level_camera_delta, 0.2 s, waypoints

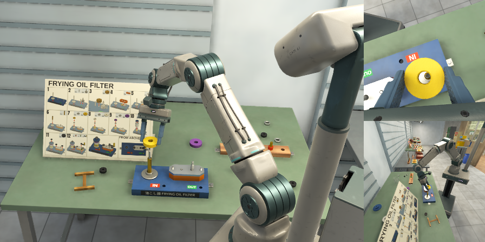R -77 869 1223, -12 88 -46, -96 1 27, 53. Base. Camera 1060, 2 54 84, 100 -4 0

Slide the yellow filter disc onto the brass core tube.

R495514499500500500497 B500500500
